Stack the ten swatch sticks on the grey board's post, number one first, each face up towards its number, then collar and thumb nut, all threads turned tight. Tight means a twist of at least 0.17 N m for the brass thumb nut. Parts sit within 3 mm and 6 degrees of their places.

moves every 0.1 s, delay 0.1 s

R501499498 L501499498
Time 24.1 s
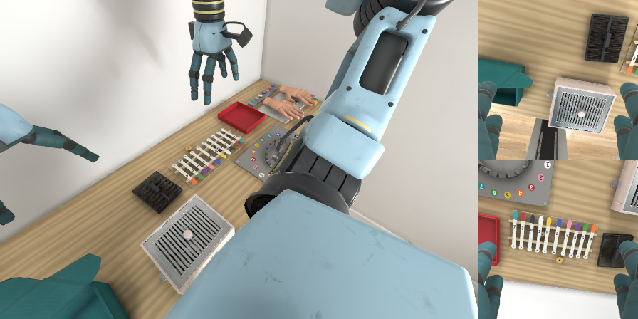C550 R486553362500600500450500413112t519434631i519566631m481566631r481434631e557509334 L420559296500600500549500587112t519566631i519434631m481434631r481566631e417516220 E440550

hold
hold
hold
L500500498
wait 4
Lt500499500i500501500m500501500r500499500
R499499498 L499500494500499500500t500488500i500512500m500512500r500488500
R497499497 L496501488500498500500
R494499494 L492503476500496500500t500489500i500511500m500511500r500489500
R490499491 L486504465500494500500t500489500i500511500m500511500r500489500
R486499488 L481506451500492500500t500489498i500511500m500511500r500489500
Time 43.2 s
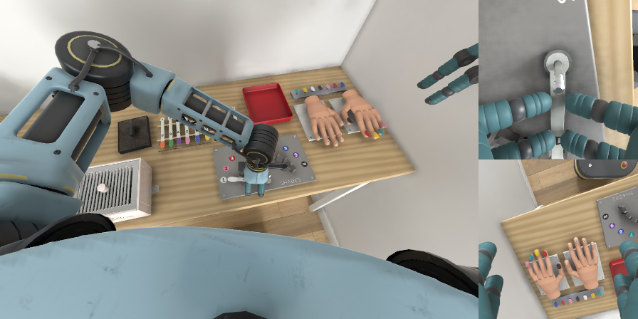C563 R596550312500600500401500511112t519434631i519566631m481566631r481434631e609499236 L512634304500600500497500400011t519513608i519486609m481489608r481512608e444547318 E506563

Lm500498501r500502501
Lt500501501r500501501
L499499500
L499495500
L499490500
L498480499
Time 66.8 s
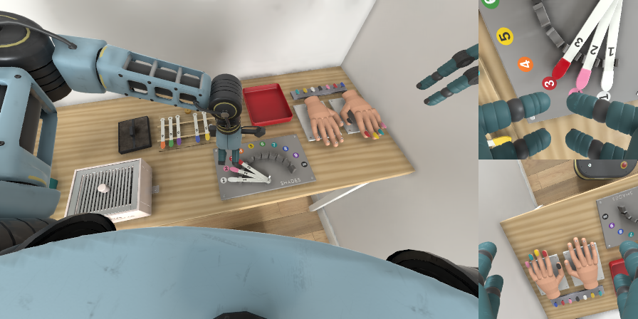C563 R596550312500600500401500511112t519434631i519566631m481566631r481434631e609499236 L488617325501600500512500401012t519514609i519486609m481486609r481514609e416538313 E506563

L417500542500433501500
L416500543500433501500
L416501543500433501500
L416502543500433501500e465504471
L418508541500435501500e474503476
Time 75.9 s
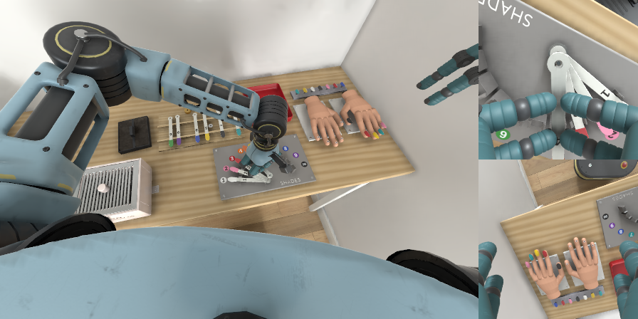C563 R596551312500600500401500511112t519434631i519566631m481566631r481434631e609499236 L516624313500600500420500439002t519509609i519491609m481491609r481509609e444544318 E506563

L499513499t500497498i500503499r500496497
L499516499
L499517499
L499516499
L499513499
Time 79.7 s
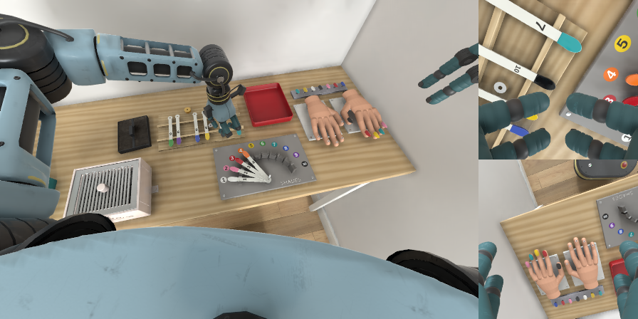C563 R596550312500600500401500511112t519434631i519566631m481566631r481434631e609499236 L485617346500600499573500431012t519514609i519485609m481486609r481514609e419540314 E506563

L458518541501435501500e494508498
L466523533501447501500e499511500
L476523523501463500500e503511502
L486520514501477500500e504510502
L493513507
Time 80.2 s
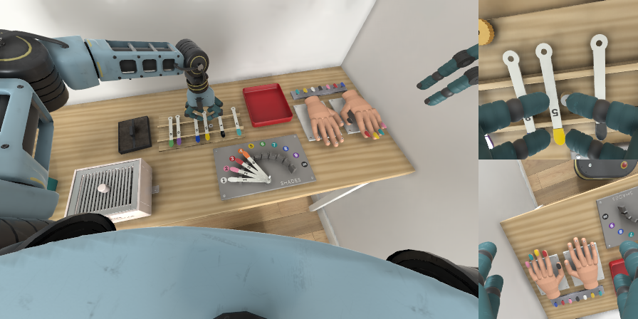C563 R596551311500600500401500511112t519434631i519566631m481566631r481434631e609499236 L470625362500600499600500510012t519514609i519485609m481486609r481514609e417544313 E506563

L497507502
hold
hold
L500500499500500500500
hold
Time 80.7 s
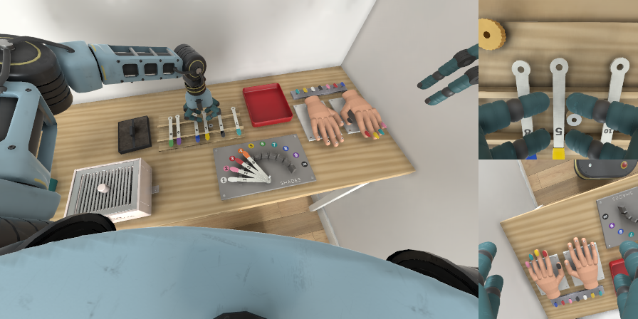C563 R596550311500600500401500511112t519434631i519566631m481566631r481434631e609499236 L468628364500600500598500519012t519514609i519485609m481486609r481514609e417545313 E506563

hold
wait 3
L500498499
hold
hold
hold
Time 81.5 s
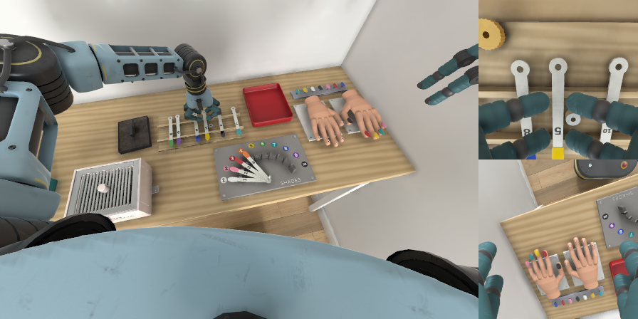C563 R596550311500600500401500511112t519434631i519566631m481566631r481434631e609499236 L468628364500600500598500520012t519514609i519485609m481486609r481514609e417545313 E506563

hold
L499501498
L500503497
L500507495
L501510494500499500500
L501513494
L500513495
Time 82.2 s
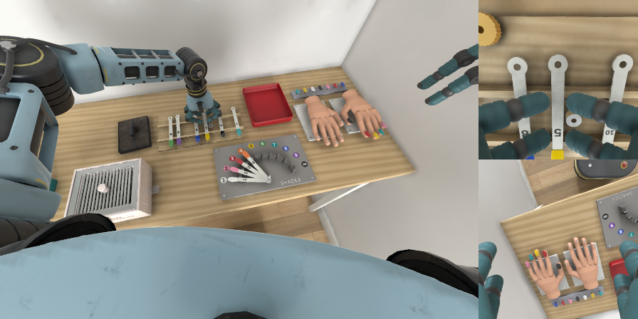C563 R596550311500600500401500511112t519434631i519566631m481566631r481434631e609499236 L469630363500600500598500520012t519514609i519485609m481486609r481514609e417546313 E506563

L500512497
L499508498
hold
L499502499
hold
Lt500501501
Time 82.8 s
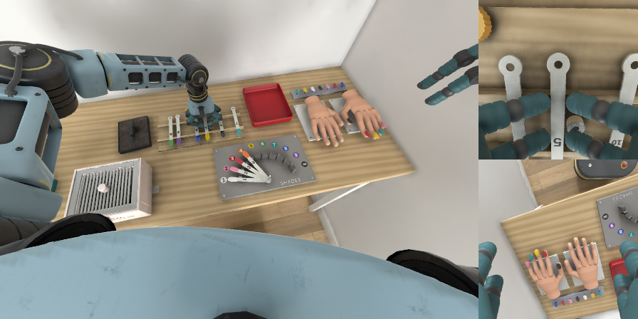C563 R596550312500600500401500511112t519434631i519566631m481566631r481434631e609499236 L469634362500600500598500520012t519514608i519486608m481486609r481514609e418548314 E506563

Li500500501
hold
Lt500496501i500504501m500505500r500495501
hold
Lt500496501i500504501m500505500
Lt500495501i500505501m500505500r500495500
Lm500500499r500500499
Lt500500499i500501499m500502498r500498498
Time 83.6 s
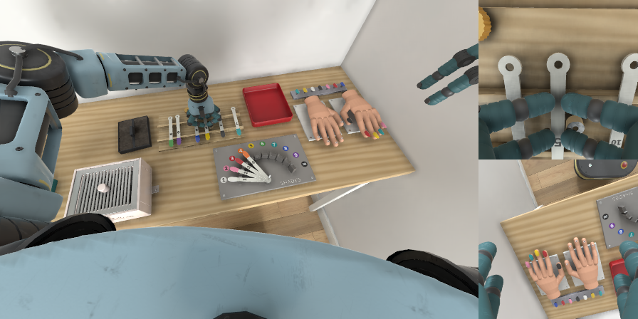C563 R596550312500600500401500511112t519434631i519566631m481566631r481434631e609499236 L469633362500600500598500520002t518509609i519490609m481491610r481509610e418548314 E506563

Lt500499498i500503497m500504497r500497497
Lt500498497i500504496r500496497
L499501499i500503498r500496498
L499498499t500498499
L499494499
L500486499500501500500
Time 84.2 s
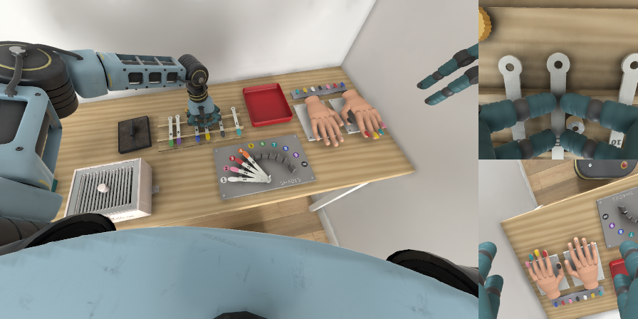C563 R596550312500600500401500511112t519434631i519566631m481566631r481434631e609499236 L469633362500600500598500520003t519509609i519490609m481491609r481509609e418547314 E506563

L501478498500502500500
L505470494500509500500
L510466489500517500500
L518467483500530500500
L526472476500543500500
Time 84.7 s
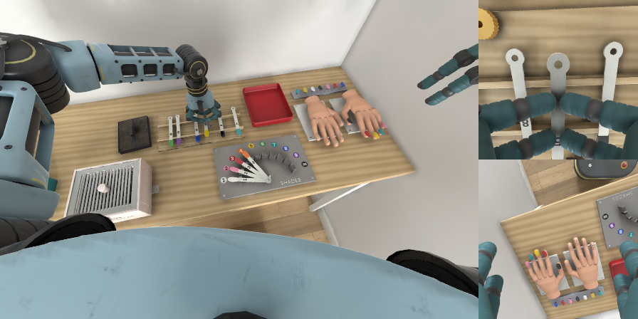C563 R596550311500600500401500511112t519434631i519566631m481566631r481434631e609499236 L471624360500600500600500510003t519509609i519490609m481491609r481509609e416542313 E506563

L534481469500556500500
L541488464500565500500e515493505
L544494461499571500500e518497506
L546497459499574500500e522498507
L546499458499575499500e527500508
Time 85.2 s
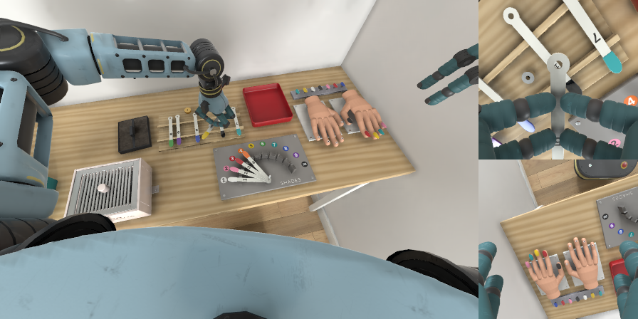C563 R596550311500600500401500511112t519434631i519566631m481566631r481434631e609499236 L483618350499600501583501444003t519509609i519490609m481491609r481509609e419540314 E506563

L546499458499576499500
L546500459499576499500
L546500459499576499500
L546500459500576499500
L546500459500575499500
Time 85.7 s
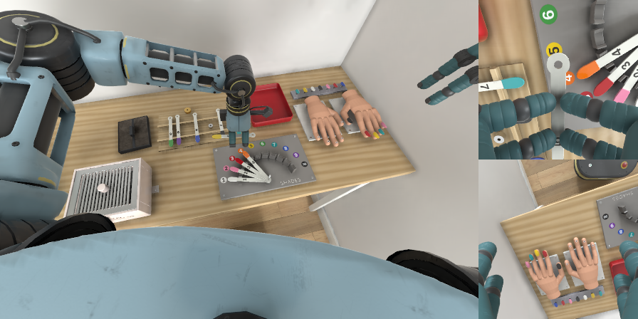C563 R596550312500600500401500511112t519434631i519566631m481566631r481434631e609499236 L503618332499600500485500401003t519509609i519490609m481491609r481509609e433541317 E506563

L543501461500570499500
L538504464500564500500
L531507470499552500500
L523510477499541500500
L515510485499526499500
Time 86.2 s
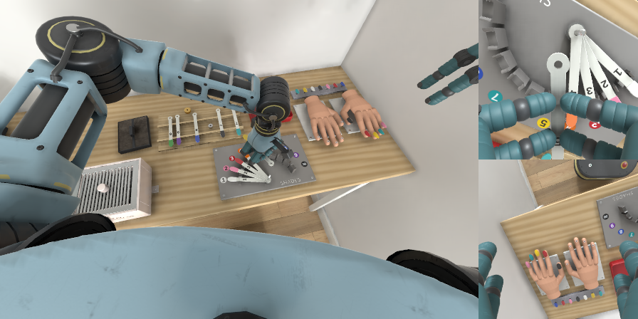C563 R596550312500600500401500511112t519434631i519566631m481566631r481434631e609499236 L518619319499600500417500444003t519509609i519490609m481491609r481509609e444542318 E506563

L508508492500515499500
hold
L500502498
hold
hold
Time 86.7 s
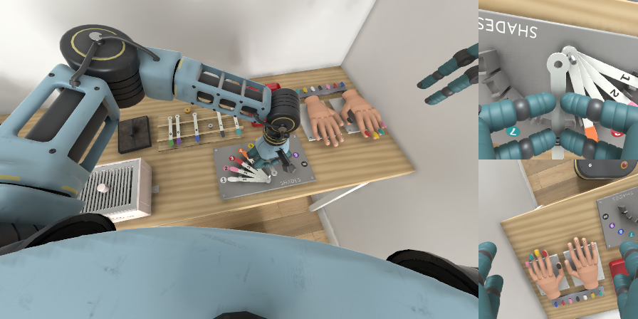C563 R596550312500600500401500511112t519434631i519566631m481566631r481434631e609499236 L522622316500600500406500465003t519509609i519490609m481491609r481509609e449545318 E506563

hold
L497499499
L495499498
L493500497e497495500
L492500497e496495500
L492501497e496496500
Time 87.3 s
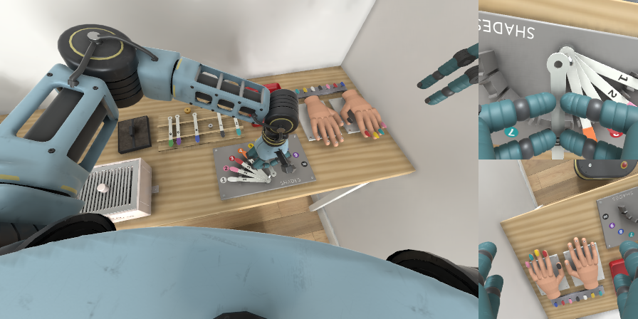C563 R596550312500600500401500511112t519434631i519566631m481566631r481434631e609499236 L521621315500600500406500465003t519509609i519490609m481491609r481509609e448543318 E506563

L493501497e496500501
L495502498
L497503499
L498505499
L499505499m500504497r500496496
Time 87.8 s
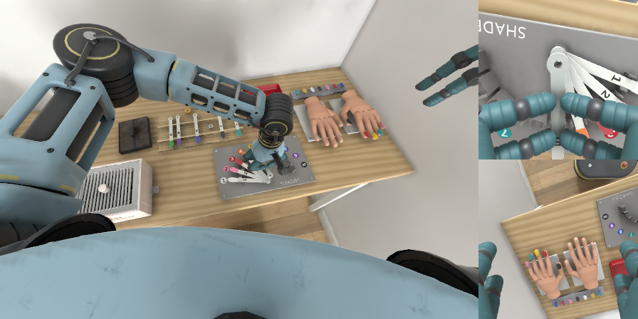C563 R596551312500600500401500511112t519434631i519566631m481566631r481434631e609499236 L519624315500600500406500465003t519509609i519490609m481491609r481509609e446545318 E506563

L499506499
L499508499
L499512499
L499515499
L499516499
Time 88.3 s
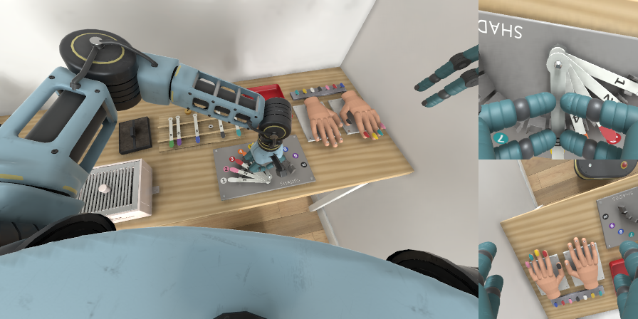C563 R596552312500600500401500511112t519434631i519566631m481566631r481434631e609499236 L519627315500600500406500465003t519509609i519490609m481491609r481509609e447547318 E506563

L499515499
L499512499
L499508499
hold
L499502499
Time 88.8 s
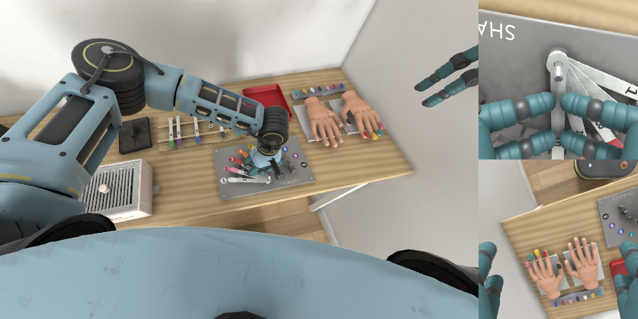C563 R596552312500600500401500511112t519434631i519566631m481566631r481434631e609499236 L519632315500600500406500465003t519509609i519490609m481491609r481509609e448549318 E506563

hold
hold
hold
Lt500499500i500502499m500503498r500497498
Li500501500m500501500r500499500
Lt500501500i500499500m500499500r500501500
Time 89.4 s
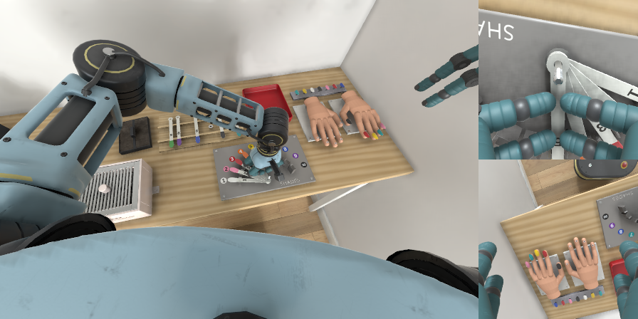C563 R596552312500600500401500511112t519434631i519566631m481566631r481434631e609499236 L519633315500600500406500465003t519509609i519490609m481491609r481509609e448550318 E506563

Lt500504500i500496500m500496500r500503500
Lt500505500i500495500m500495500r500505500
Li500496500
hold
hold
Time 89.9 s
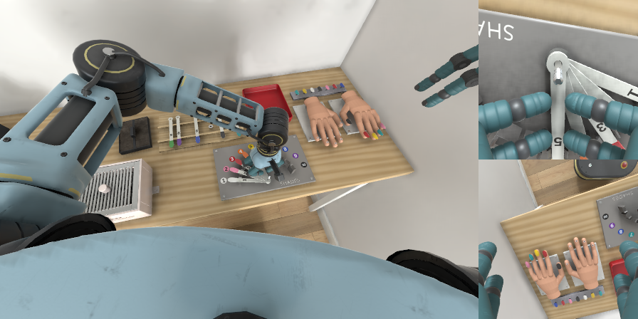C563 R596552312500600500401500511112t519434631i519566631m481566631r481434631e609499236 L519633315500600500406500465011t519513609i519486609m481487609r481513609e448550318 E506563

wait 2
L499499499
L499497499
L499494499
L499487500
L499480500
L495472502500496500500
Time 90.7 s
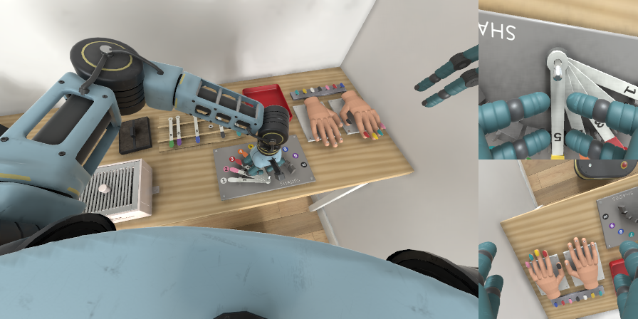C563 R596552312500600500401500511112t519434631i519566631m481566631r481434631e609499236 L519631315500600500406500465012t519514609i519486609m481486609r481514609e448549318 E506563

L489469504500490500500
L477471510500478500500
L465476517500465500500
L450484525500450500500
L439491531500437500500
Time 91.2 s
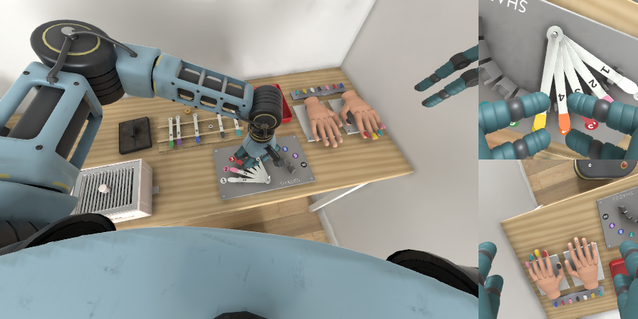C563 R596552312500600500401500511112t519434631i519566631m481566631r481434631e609499236 L512620319500600500418500443012t519514609i519486609m481486609r481514609e440543318 E506563

L430496535500429500500
L426499536500424501500e441495484
L424500537499423501500e443497480
L424500537500422501500e447497477
L424500538500421501500e451499475
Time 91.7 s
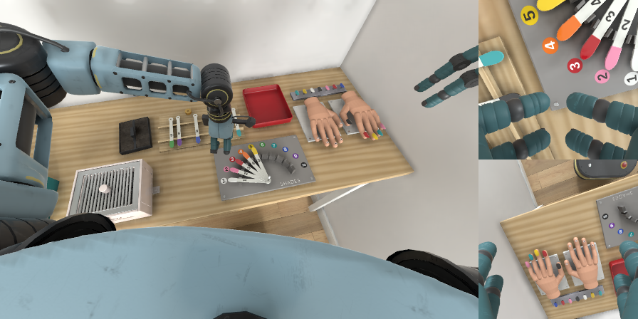C563 R596552312500600500401500511112t519434631i519566631m481566631r481434631e609499236 L485619333500600500500500400012t519514609i519486609m481486609r481514609e417541313 E506563

L424500538500421501500e456500474
L424501538500421501500e462503475
L424503537500422501500e469502477
L428509535500426501500
L434515532500432501500
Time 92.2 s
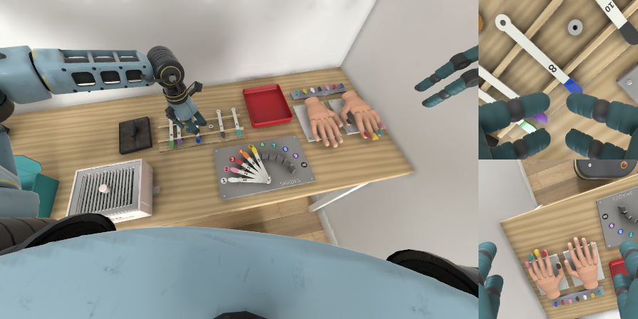C563 R596551312500600500401500511112t519434631i519566631m481566631r481434631e610499236 L454619349501600499592499461012t519514609i519486609m481486609r481514609e398541302 E506563

L445520527501444501500
L457524521501457502500
L473521513501472501500
L485516507500484501500
L494509503
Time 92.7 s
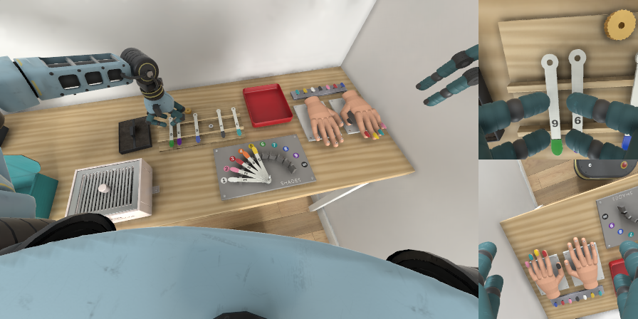C563 R597551312500600500401500511112t519434631i519566631m481566631r481434631e610499236 L438627357501600499599500516012t519514609i519486609m481486609r481514609e395544299 E506563

hold
hold
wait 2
L500501498
L500503496
L501507493
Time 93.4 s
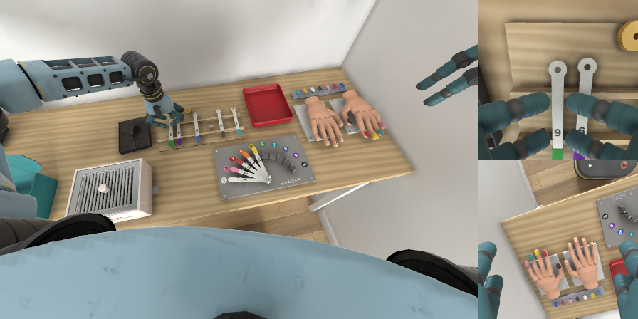C563 R596551312500600500401500511112t519434631i519566631m481566631r481434631e609499236 L437628358500600499598500520012t519514609i519486609m481486609r481514609e395545300 E506563

L501510492
L501512492501499500500
L500513494
L500511496
L500509497500500500500
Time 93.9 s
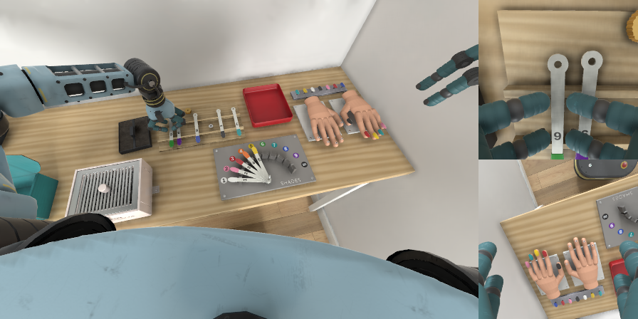C563 R596551312500600500401500511112t519434631i519566631m481566631r481434631e609499236 L437632356500600500598500520012t519514609i519486609m481486609r481514609e395546299 E506563

hold
L500502499
hold
Lt500501501
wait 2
Lt500496501i500504501m500505500r500495500
hold
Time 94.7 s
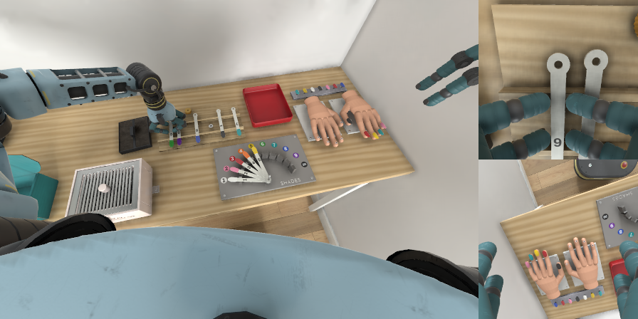C563 R596551312500600500401500511112t519434631i519566631m481566631r481434631e609499236 L437634356500600500598500520012t518514609i519486608m481486609r481514609e395547300 E506563

Lt500496500i500504500m500505500
Lt500495500i500505500m500505500r500495500
Lt500495500i500505500m500501500r500500501
Lt500500499i500501500m500501499r500499500
Lt500499498i500503497m500503497r500497497
